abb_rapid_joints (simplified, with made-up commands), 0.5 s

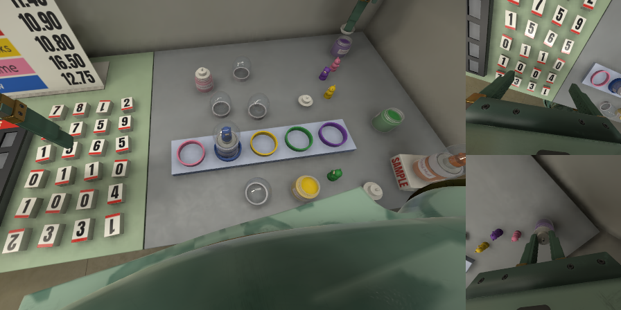R joints 116 50 -104 49 134 -110 -13, 624 -504 890, 0 0 -100, 72 -69 0, 22. L joints 105 63 -63 134 161 -139 127, 389 255 963, 1 0 -100, 1 -100 0, 110. Torso joints 185. Base. Camera 195 -17 1192, 38 -12 -92, -29 -96 0
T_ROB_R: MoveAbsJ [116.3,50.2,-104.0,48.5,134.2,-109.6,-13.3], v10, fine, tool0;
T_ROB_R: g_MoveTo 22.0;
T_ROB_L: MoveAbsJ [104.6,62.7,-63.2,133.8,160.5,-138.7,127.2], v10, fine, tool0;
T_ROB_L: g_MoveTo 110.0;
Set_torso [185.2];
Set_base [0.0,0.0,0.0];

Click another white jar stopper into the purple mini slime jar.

T_ROB_R: MoveAbsJ [115.0,52.4,-107.0,51.2,133.0,-103.9,-15.9], v80, fine, tool0;
T_ROB_R: g_MoveTo 0.4;
T_ROB_L: MoveAbsJ [105.2,62.6,-63.3,133.8,161.0,-138.8,127.5], v10, fine, tool0;
Set_torso [183.7];
